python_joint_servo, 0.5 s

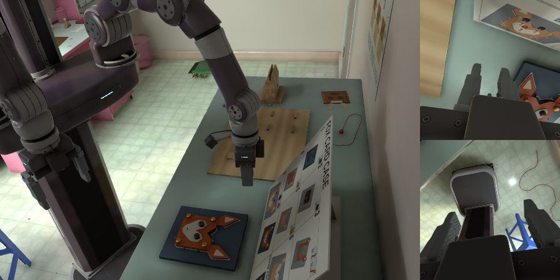R joints -5 7 32 131 0 10 5, 287 -169 221, 0 0 -100, 0 -100 0, 94. L joints 3 52 31 70 2 27 29, 504 208 81, 0 -1 -100, 55 -83 1, 27. Torso joints 803. Base. Camera 962 -363 746, -58 57 -59, 75 65 -11
right.servo_j([-0.087, 0.120, 0.556, 2.291, 0.000, 0.175, 0.088])
right.gripper.move(0.094)
left.servo_j([0.049, 0.904, 0.541, 1.219, 0.027, 0.472, 0.510])
left.gripper.move(0.027)
torso.move(0.803)
base.move(0.000, 0.000, 0.000)

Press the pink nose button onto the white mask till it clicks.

right.servo_j([-0.088, 0.120, 0.556, 2.290, -0.004, 0.176, 0.092])
left.servo_j([0.263, 1.111, 0.420, 0.999, 0.003, 0.605, 0.400])
